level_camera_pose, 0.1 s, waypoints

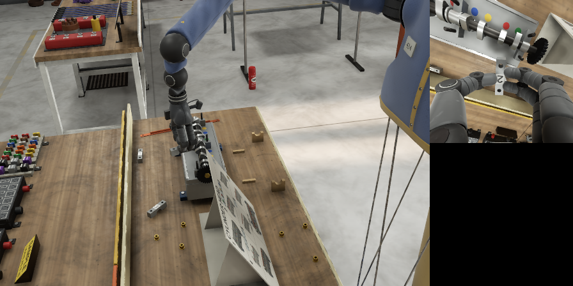R -158 867 1390, -1 100 0, 43 0 -90, 10, tips 0 -19 159, 15 14 161, -15 14 161. Base. Camera 1081, -3 52 85, 100 5 0
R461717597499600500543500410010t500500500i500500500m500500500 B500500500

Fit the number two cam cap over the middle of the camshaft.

R467717615500600500515500401000t500512493i500492495m500492495
